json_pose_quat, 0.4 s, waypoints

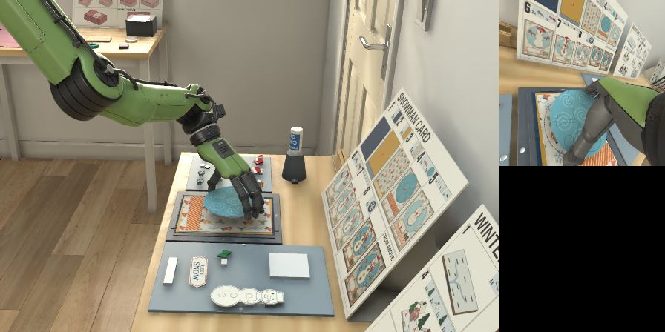R 303 -554 37, 0 -5 -100, -44 -89 5, 96, tips 14 -22 117, 21 115 119, 4 116 120, -13 111 120. Base. Camera -694 -877 645, 86 25 -45, 29 -96 2
{"arm": {"position": [0.303, -0.554, 0.037], "rotation": [0.026, 0.973, -0.228, 0.006], "gripper": 0.096, "thumb": [0.014, -0.022, 0.117], "index": [0.021, 0.115, 0.119], "middle": [0.004, 0.116, 0.120], "ring": [-0.013, 0.111, 0.120]}, "base": [0.000, 0.000, 0.000]}

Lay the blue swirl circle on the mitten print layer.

{"arm": {"position": [0.307, -0.555, 0.023], "rotation": [0.014, 0.971, -0.237, -0.001], "thumb": [0.014, -0.011, 0.121], "index": [0.020, 0.110, 0.120], "middle": [0.005, 0.111, 0.121], "ring": [-0.012, 0.105, 0.121]}}
